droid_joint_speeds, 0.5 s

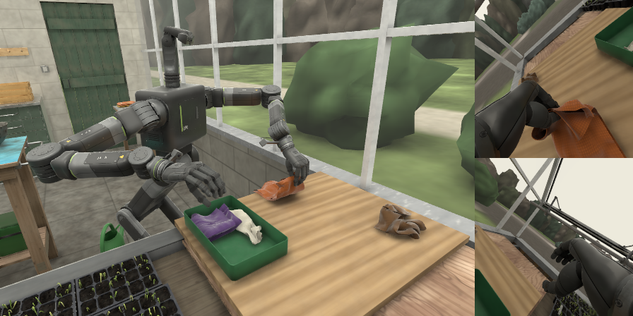R joints -53 67 51 128 12 -24 65, 442 -448 1030, 70 -3 -71, 71 -4 70, 50, tips 15 15 125, 21 79 125, 4 79 126, -12 80 122, -28 81 110. L joints 92 26 -108 95 51 -43 59, 545 13 874, 7 -5 -100, -85 51 -9, 0, tips 14 -38 125, 21 -51 126, 4 -48 126, -13 -47 122, -28 -49 109. Torso joints 283. Base. Camera 782 -996 1379, -41 84 -36, 91 42 -4

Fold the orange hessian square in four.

[0.00, 0.00, 0.00, 0.00, 0.00, 0.00, 0.00, 0.48, 0.000, 0.000, 0.000, 0.000, 0.000, 0.000, 0.000, 0.000, 0.000, 0.000, 0.000, 0.000, 0.000, 0.000, 0.000, -0.08, 0.25, 0.07, 0.38, -0.43, -0.06, 0.26, 1.00, 0.000, 0.000, 0.000, 0.000, 0.000, 0.000, 0.000, 0.000, 0.000, 0.000, 0.000, 0.000, 0.000, 0.000, 0.000, 0.000, 0.000, 0.000, 0.000]
